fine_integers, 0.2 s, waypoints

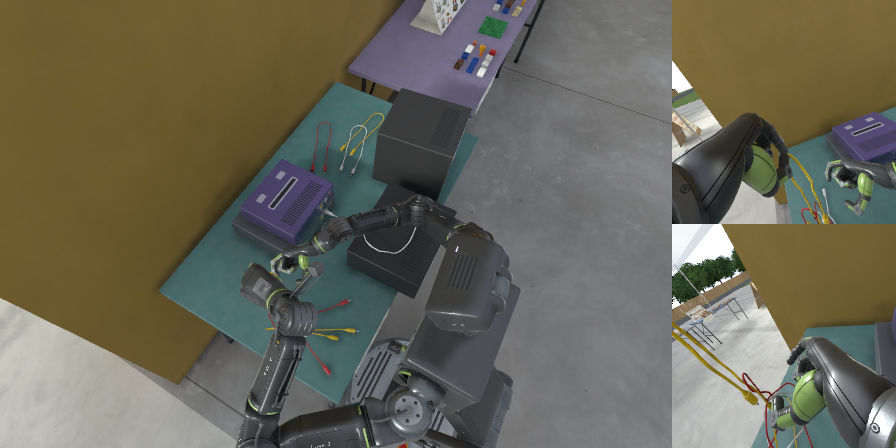R 495 44 266, -14 85 -50, 99 16 -1, 34, tips 15 13 109, 16 80 110, 6 44 74, -10 40 66, -21 40 60. L 474 121 488, 30 -36 -88, -95 -4 -31, 0, tips 17 -39 107, 19 -51 109, 7 -45 63, -10 -44 56, -22 -42 50. Base. Camera 126 371 1391, 26 -44 -86, -86 -51 0
49481,4432,26588,-14384,-16785,-8124,3373,1536,1315,10917,1558,8023,11033,577,4353,7448,-972,3997,6626,-2081,3953,5975,47403,12118,48776,21051,-21522,7535,0,1691,-3945,10730,1905,-5054,10923,675,-4495,6277,-983,-4374,5589,-2239,-4164,5028,0,0,0

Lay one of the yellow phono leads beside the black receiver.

47926,6817,26494,-15149,-16523,-8351,3394,1519,1374,10917,1559,8037,11037,661,4397,7456,-936,4032,6616,-2053,3963,5978,47364,12167,48804,21048,-21516,7549,38,2075,-5944,9364,2419,-3091,9259,674,-4495,6289,-988,-4377,5596,-2211,-4162,5030,8,1,0
